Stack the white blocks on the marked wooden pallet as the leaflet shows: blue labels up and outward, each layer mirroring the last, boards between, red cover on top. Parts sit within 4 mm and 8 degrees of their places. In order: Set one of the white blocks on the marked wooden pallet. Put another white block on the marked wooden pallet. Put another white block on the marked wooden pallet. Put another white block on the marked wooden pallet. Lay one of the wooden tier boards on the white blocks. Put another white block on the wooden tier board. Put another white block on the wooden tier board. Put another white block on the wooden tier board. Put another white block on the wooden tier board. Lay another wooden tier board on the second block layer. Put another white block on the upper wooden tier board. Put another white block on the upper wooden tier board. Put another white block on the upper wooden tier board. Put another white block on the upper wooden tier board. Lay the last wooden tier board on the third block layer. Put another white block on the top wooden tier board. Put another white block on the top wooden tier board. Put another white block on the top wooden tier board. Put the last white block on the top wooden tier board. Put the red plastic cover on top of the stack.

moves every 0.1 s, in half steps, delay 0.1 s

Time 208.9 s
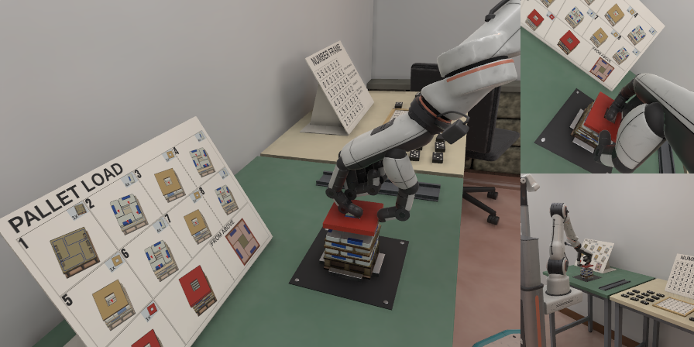C525 R539597399501600501410500543012t524542655i525587657m509564589r486560580l469559572e654474409

hold
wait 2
R502498505
hold
hold
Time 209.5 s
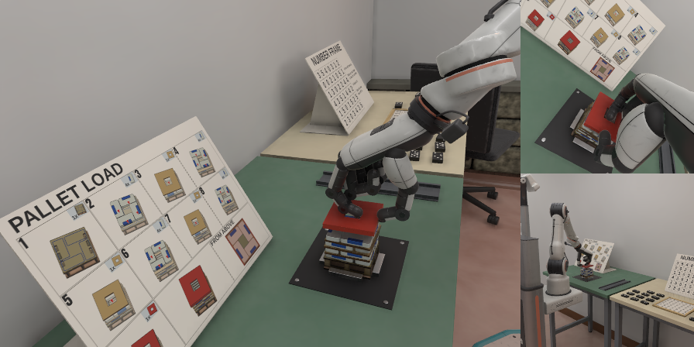C525 R539597399501600500410500543012t524542655i525587657m509564589r486560580l469559572e654474409

hold
R501506503494500504500
R501516503489502507500
R503522503492502506500
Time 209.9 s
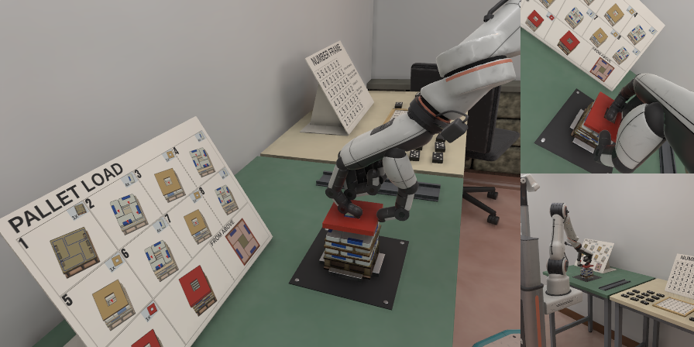C525 R539598399499600498410500543012t524542655i525587657m509564589r486560580l469559572e654474409

R502522501
R502518501
R502512501
hold
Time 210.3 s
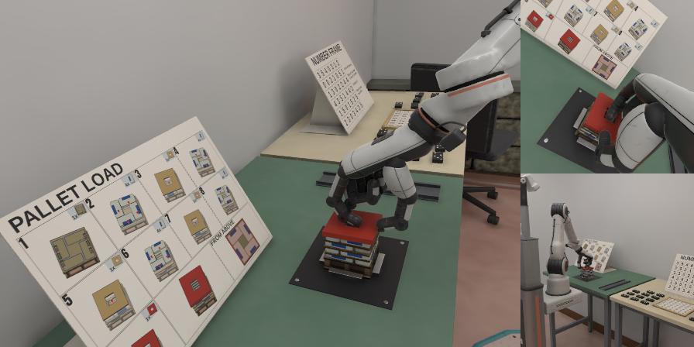C525 R539603399497600495410500543012t524542655i525587657m509564589r486560580l469559572e652475409

R502500501
hold
hold
Rt501510497i501491496r499501500
R501500503t500503499i500497499r500501500
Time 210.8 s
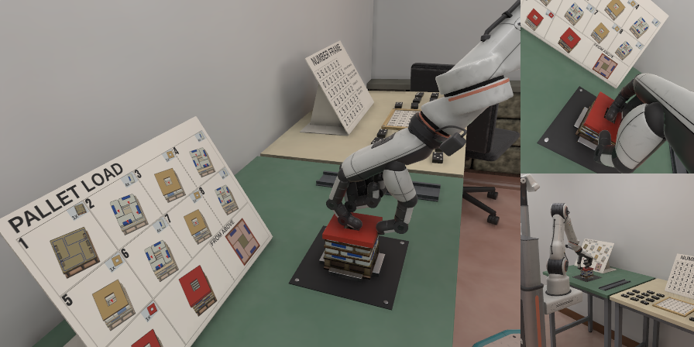C525 R539603399497600495410499543012t524542655i525587657m509564589r486560580l469559572e652475409

R501498503t500499500i500501500r500499500
R502496501t500498500r500499500
R502486501t500497500i500502500
R502474501t500495500i499507500m500499504r500499503l500499502
